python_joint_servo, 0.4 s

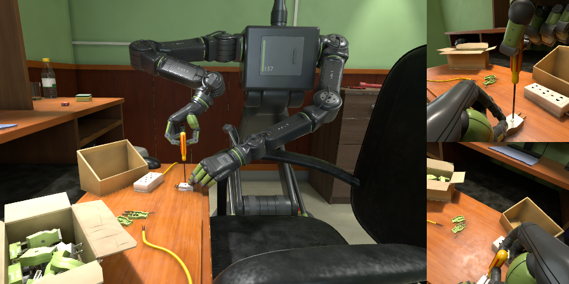R joints 73 69 -102 130 32 -98 157, 393 -362 137, 34 3 -94, 13 -99 1, 6, tips 16 29 107, 19 56 108, 7 45 63, -10 43 56, -22 42 51. L joints 47 -16 -96 48 -14 -6 112, 404 -330 28, -14 -67 -73, -80 51 -31, 0, tips 18 -38 120, 19 -49 124, 6 -45 63, -10 -43 56, -22 -42 51. Torso joints 270. Camera 1155 -299 342, -97 4 -24, 4 100 1
right.servo_j([1.275, 1.207, -1.781, 2.268, 0.561, -1.708, 2.740])
right.gripper.move(0.006)
right.move_thumb(0.016, 0.029, 0.107)
right.move_index(0.019, 0.056, 0.108)
right.move_middle(0.007, 0.045, 0.063)
right.move_ring(-0.010, 0.043, 0.056)
right.move_little(-0.022, 0.042, 0.051)
left.servo_j([0.827, -0.274, -1.669, 0.830, -0.245, -0.107, 1.947])
left.gripper.move(0.000)
left.move_thumb(0.018, -0.038, 0.120)
left.move_index(0.019, -0.049, 0.124)
left.move_middle(0.006, -0.045, 0.063)
left.move_ring(-0.010, -0.043, 0.056)
left.move_little(-0.022, -0.042, 0.051)
torso.move(0.270)

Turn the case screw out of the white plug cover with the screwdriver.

right.servo_j([1.264, 1.202, -1.785, 2.259, 0.551, -1.701, 2.747])
right.gripper.move(0.000)
right.move_thumb(0.016, 0.031, 0.105)
right.move_index(0.020, 0.050, 0.105)
right.move_middle(0.007, 0.045, 0.064)
right.move_ring(-0.010, 0.043, 0.057)
right.move_little(-0.021, 0.042, 0.052)
left.servo_j([0.823, -0.275, -1.666, 0.825, -0.249, -0.106, 1.944])
left.move_thumb(0.016, -0.036, 0.121)
left.move_index(0.019, -0.046, 0.122)
left.move_middle(0.006, -0.044, 0.064)
left.move_ring(-0.011, -0.042, 0.056)
left.move_little(-0.021, -0.041, 0.051)
